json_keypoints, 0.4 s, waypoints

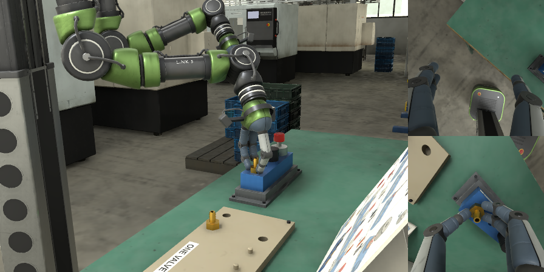R 493 -204 78, 1 -1 -100, -34 94 -1, 17, tips 0 -17 144, 12 18 146, -12 16 146. L 507 237 219, 37 7 -93, 8 -100 -4, 126, tips 0 75 145, 12 -74 147, -12 -74 147. Base. Camera 376 -1107 397, 0 97 -26, 100 -1 -3
{"right": {"points": [491.5, -203.0, 197.9, 499.1, -221.0, 78.1, 486.6, -186.6, 77.8], "thumb": [0.0, -16.7, 143.7], "index": [11.5, 18.0, 145.6], "middle": [-11.5, 15.9, 145.6]}, "left": {"points": [462.9, 228.5, 329.8, 513.3, 164.2, 215.6, 501.1, 309.6, 221.7], "thumb": [0.0, 75.2, 145.4], "index": [11.5, -74.1, 146.5], "middle": [-11.5, -74.1, 146.5]}, "base": [0.0, 0.0, 0.000]}

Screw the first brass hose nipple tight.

{"right": {"points": [490.8, -203.3, 199.2, 492.9, -215.1, 79.3, 491.0, -193.7, 79.1], "thumb": [0.0, 7.3, 131.7], "index": [11.5, -2.0, 137.6], "middle": [-11.5, -5.1, 136.6]}, "left": {"points": [462.0, 228.3, 330.3, 512.1, 163.7, 216.1, 500.7, 309.2, 222.2]}, "base": [0.0, -0.2, 0.000]}
